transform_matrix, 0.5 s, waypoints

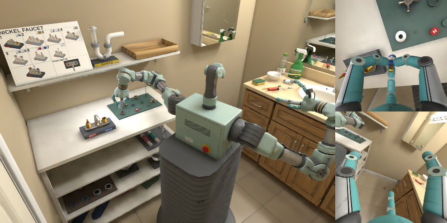R 397 -250 294, 29 95 -9, 95 -29 -4, 142, tips 0 -82 147, 71 41 147, -71 41 147. L -66 610 115, -6 30 -95, 99 -7 -9, 12, tips 0 14 131, 12 -7 133, -12 -6 133. Base. Camera -793 -466 861, 63 56 -54, 66 -75 -1
right matrix: 0.061 0.955 0.291 0.397 0.074 -0.295 0.953 -0.250 0.995 -0.036 -0.088 0.294; gripper: 0.142; thumb: 0.000 -0.082 0.147; index: 0.071 0.041 0.147; middle: -0.071 0.041 0.147
left matrix: 0.090 0.994 -0.065 -0.066 0.952 -0.066 0.298 0.610 0.292 -0.089 -0.952 0.115; gripper: 0.012; thumb: 0.000 0.014 0.131; index: 0.012 -0.007 0.133; middle: -0.012 -0.006 0.133
base: 0.000 0.000 0.000

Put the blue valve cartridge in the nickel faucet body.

right matrix: 0.060 0.955 0.291 0.397 0.074 -0.295 0.953 -0.249 0.995 -0.036 -0.088 0.293
left matrix: -0.247 0.969 0.002 -0.193 0.969 0.247 -0.002 0.608 -0.003 0.001 -1.000 0.126; gripper: 0.000; thumb: 0.000 0.005 0.126; index: -0.007 0.002 0.117; middle: 0.008 0.002 0.116
